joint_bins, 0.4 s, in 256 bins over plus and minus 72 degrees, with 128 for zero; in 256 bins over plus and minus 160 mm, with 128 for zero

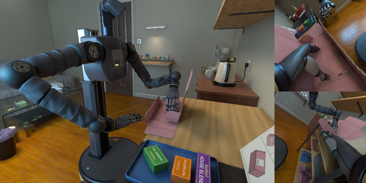R joints 9 83 -60 114 164 -31 -128, 304 -240 725, 14 42 -90, 23 87 44, 30, tips 55 104 74, 27 144 97, 4 154 102, -18 145 97, -40 123 86. L joints 26 18 -29 102 59 -87 -45, 459 51 765, 2 -3 -100, -8 100 -3, 96, tips 16 12 122, 21 -106 124, 4 -106 125, -12 -107 121, -28 -105 102. Torso joints 620. Base. Camera 631 -800 1154, -41 86 -31, 91 43 -1

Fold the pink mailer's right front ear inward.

105 118 162 120 110 121 142 79 128 128 128 128 128 128 128 128 128 128 128 128 128 128 128 128 128 128 128 128 128 128 233 128 128 128 128 128 128 128 128 128 128 128 128 128 128 128 127 128 128 128
